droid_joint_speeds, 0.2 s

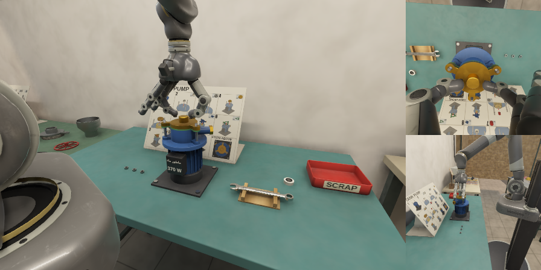R joints 0 10 23 118 -21 63 -104, 467 158 214, 0 0 -100, -38 93 0, 36, tips 0 -31 158, 30 125 157, 0 29 160, -30 125 157. Torso joints 732. Camera 104 -285 371, 66 66 -36, 70 -71 -2

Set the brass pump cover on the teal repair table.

[-0.01, 0.07, -0.01, 0.05, 0.00, -0.13, 0.07, 0.76, 0.000, 0.000, 0.000, 0.000, 0.000, 0.000, 0.000, 0.000, 0.000, 0.000, 0.000, 0.000, 0.000]
